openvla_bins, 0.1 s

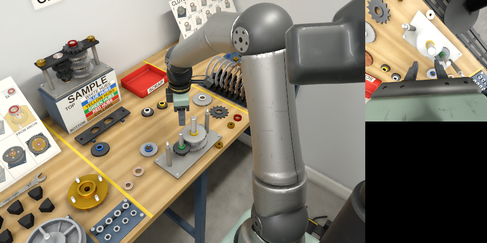R -3 -16 995, 3 71 70, 6 70 -71, 42. Base. Camera 816, -3 -72 -70

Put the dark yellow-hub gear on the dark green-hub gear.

120 115 135 128 128 128 98 128 128 128
